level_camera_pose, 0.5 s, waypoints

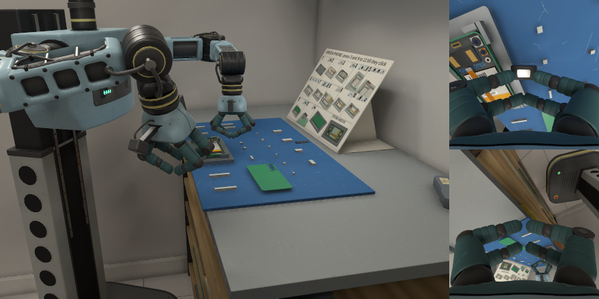R -80 263 637, 14 94 31, -91 0 42, 4, tips 19 -10 109, 19 10 109, -19 9 109, -19 -10 109. L 18 356 1092, -1 100 -8, 99 0 -11, 21, tips 19 18 109, 19 -19 109, -19 -6 108, -19 6 108. Base. Camera 401, 0 33 94, 100 1 0
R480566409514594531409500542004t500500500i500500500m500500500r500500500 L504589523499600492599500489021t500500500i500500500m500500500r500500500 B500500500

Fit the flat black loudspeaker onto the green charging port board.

R480566409515594531409500542004i500501500r500501500 L495593500502600491598500519006t500495498i500508496m500504497r500496497
